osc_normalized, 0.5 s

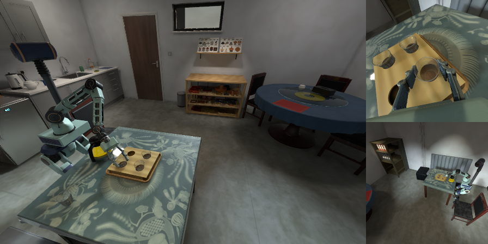R 605 -114 834, 70 -30 -65, -39 -92 0, 64. Base. Camera 1188 -682 1579, -20 83 -52, 97 23 -1

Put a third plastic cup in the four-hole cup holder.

[-0.001, -0.005, -0.001, 0.000, 0.000, 0.000, -0.26, 0.000, 0.000, 0.000]
